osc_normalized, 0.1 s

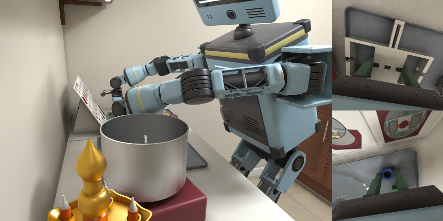R 455 -691 802, 1 0 -100, -9 -100 0, 35. L 544 -91 807, 0 0 -100, -10 -99 0, 72. Base. Camera 731 752 1261, -38 -88 -28, -92 39 2

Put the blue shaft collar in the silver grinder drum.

[-0.002, -0.001, 0.015, 0.000, 0.000, 0.000, 0.55, -0.003, 0.001, 0.019, 0.000, 0.000, 0.000, -0.12, 0.000, 0.000, 0.000]
